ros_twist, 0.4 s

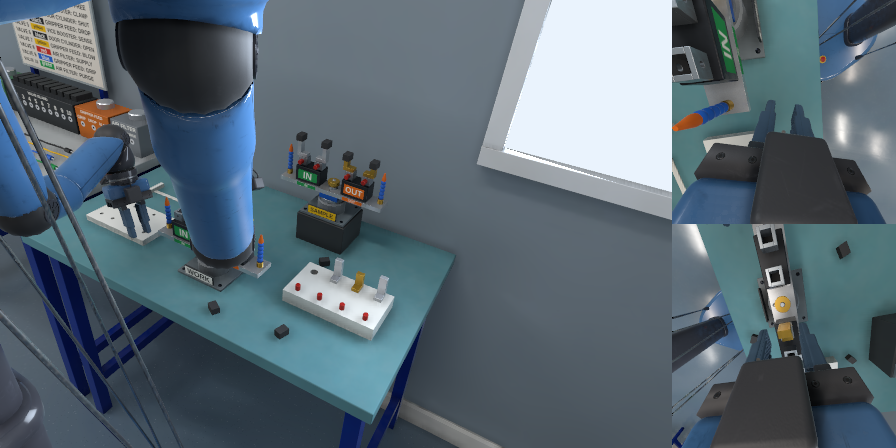R 479 107 200, 0 21 -98, 100 -1 0, 42. L 400 304 103, -10 -32 -94, -96 29 0, 25. Base. Camera -227 -509 779, 76 35 -55, 47 -88 10

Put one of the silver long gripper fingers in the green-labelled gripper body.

right_twist: {linear: {x: 0.026, y: -0.062, z: 0.064}, angular: {x: 0.00, y: 0.00, z: -0.60}}
right_gripper: {position: 0.042}
left_twist: {linear: {x: 0.000, y: 0.000, z: 0.000}, angular: {x: 0.00, y: 0.00, z: 0.00}}
left_gripper: {position: 0.025}
cmd_vel: {linear: {x: 0.000, y: 0.000}, angular: {z: 0.000}}
